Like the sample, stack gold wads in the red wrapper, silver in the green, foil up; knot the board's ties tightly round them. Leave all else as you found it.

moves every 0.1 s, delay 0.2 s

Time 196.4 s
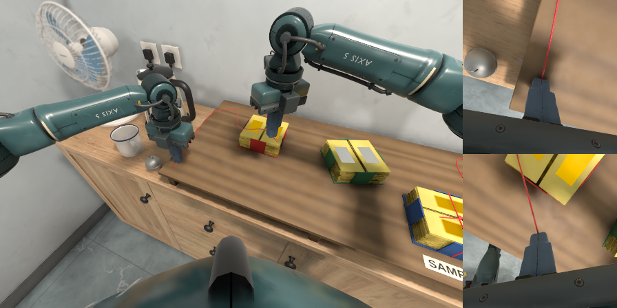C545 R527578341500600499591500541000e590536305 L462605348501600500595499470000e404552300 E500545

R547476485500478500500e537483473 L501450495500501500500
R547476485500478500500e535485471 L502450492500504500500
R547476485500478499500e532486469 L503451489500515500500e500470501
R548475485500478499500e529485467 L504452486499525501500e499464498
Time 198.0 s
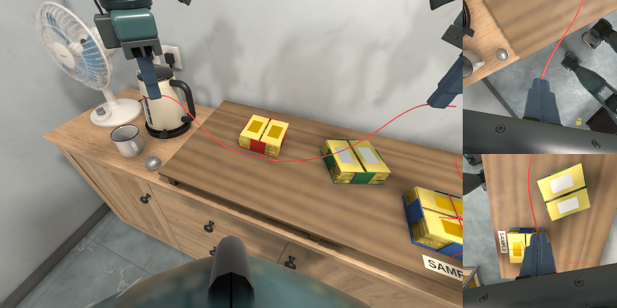C545 R588546322500600500517500599000e627523266 L467545329500600501542500409000e404510294 E500545

hold
hold
hold
hold
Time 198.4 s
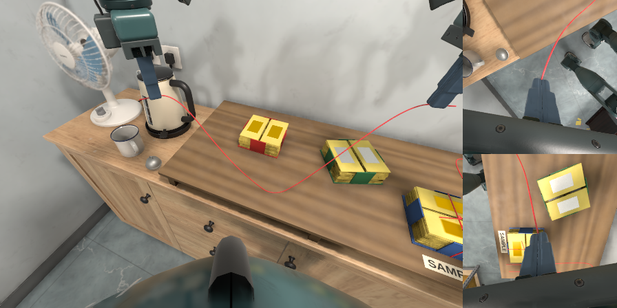C545 R588546322500600500517500599000e627523266 L467545330500600501542500409000e404510294 E500545

hold
hold
hold
hold
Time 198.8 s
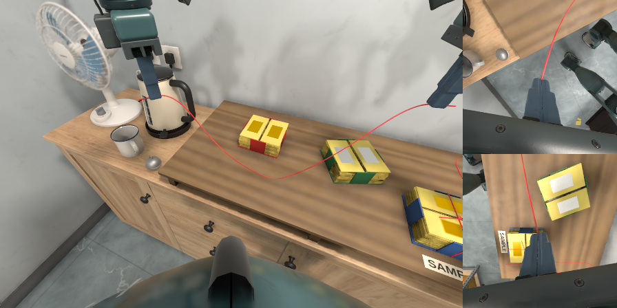C545 R588546322500600500517500599000e627523266 L467545330500600501542500409000e404510294 E500545

hold
B500500495
B500502485
B500504472
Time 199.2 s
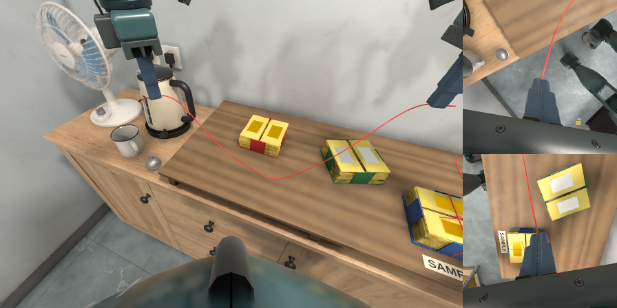C545 R588546322500600500517500599000e627523266 L467545330500600501542500409000e404510294 E500545

B500505461
B500506452
B500508443
B501509435
